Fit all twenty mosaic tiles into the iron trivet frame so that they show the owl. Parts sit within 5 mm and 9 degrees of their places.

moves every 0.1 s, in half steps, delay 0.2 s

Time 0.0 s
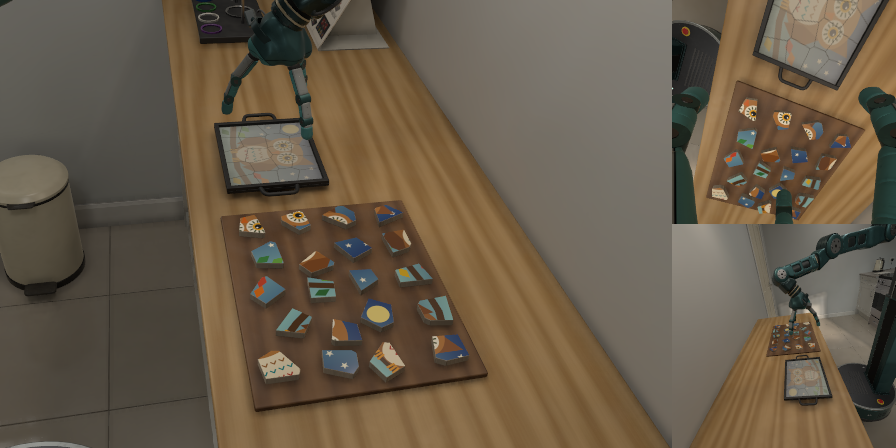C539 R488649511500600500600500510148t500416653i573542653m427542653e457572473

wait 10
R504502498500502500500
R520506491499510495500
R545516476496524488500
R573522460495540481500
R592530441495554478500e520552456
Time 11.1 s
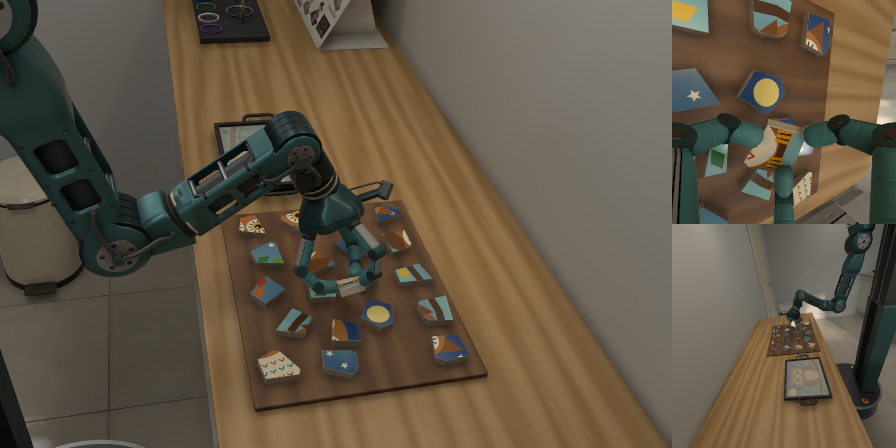C539 R518681445544577454490453412041t500471637i524514636m475514636e435655431

R456490576451402496500
R457494575454402495500
R460494574456402495500
R460494574456400495500
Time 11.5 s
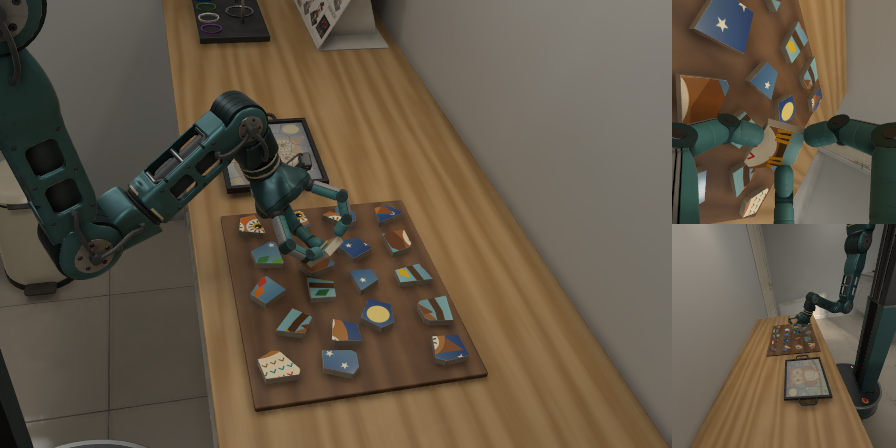C539 R509678462576559472539425447041t500471637i524514636m475514636e425657429

R460496574455400494500
R460498574455400494500
R462502575455400494500
R463502576458400493500
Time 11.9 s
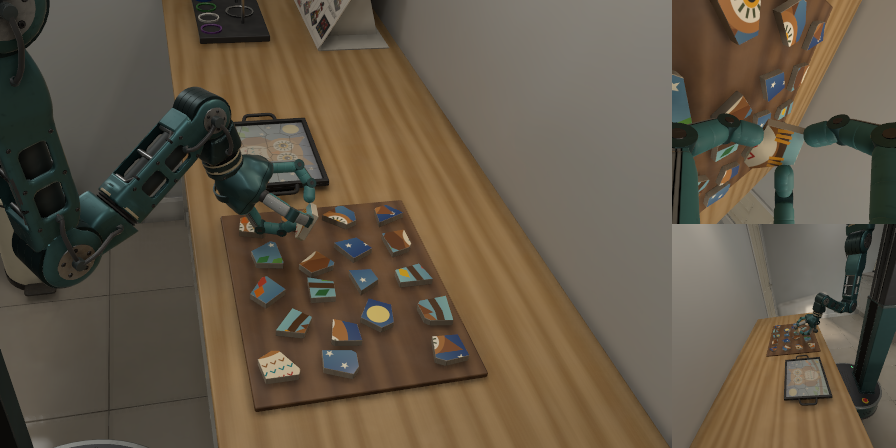C539 R500677478584552514551415510041t500471637i524514636m475514636e421657426

R462502578458400493500
R461504579456400492500
R463506580455400489500
R462508582455400489500
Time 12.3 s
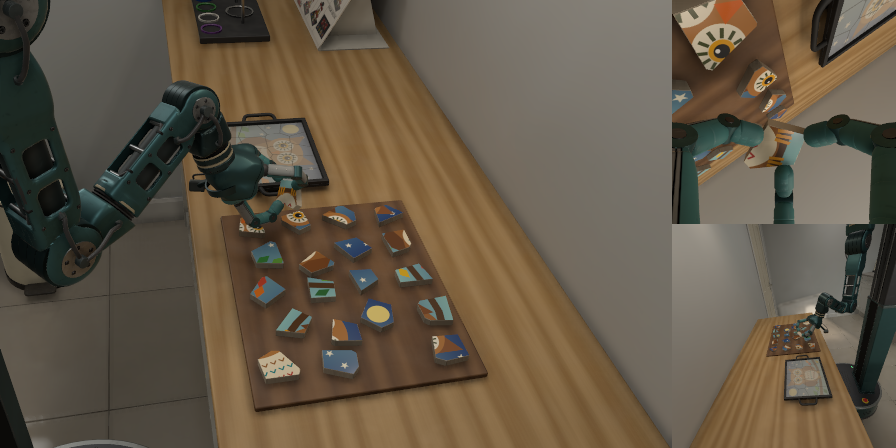C539 R492677495562559552518425564041t500471637i524514636m475514636e424657430

R462510582452402490500
R460512586451404489500
R459514587449404488500
R458516589447404487500
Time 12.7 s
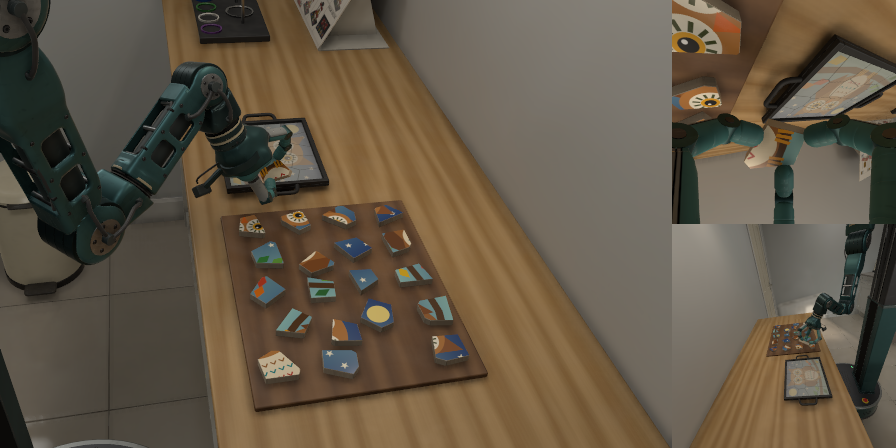C539 R482680513525575561459451577041t500471637i524514636m475514636e430654443

R458520589446408486500
R461522584448416485500
R463522576450426486500
R469518563458440488500
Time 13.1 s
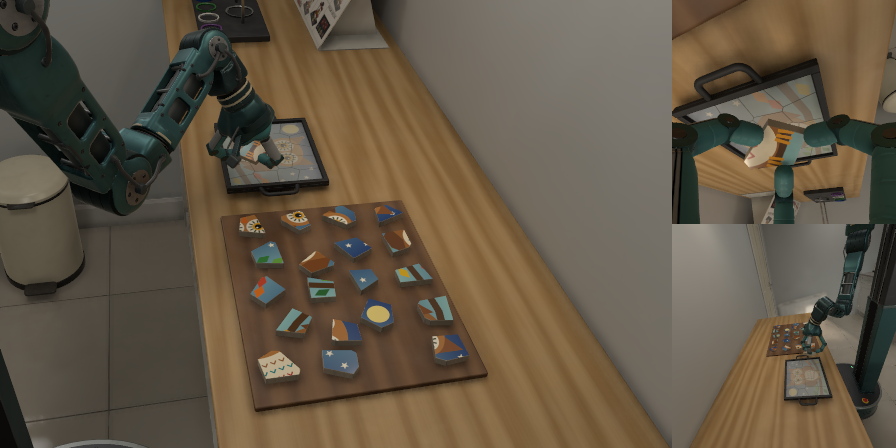C539 R474683529501592539416480550041t500471637i524514636m475514636e433649458

R475516548466454491500
R483516532475468494500
R489514519485480498500
R494514510494492499500
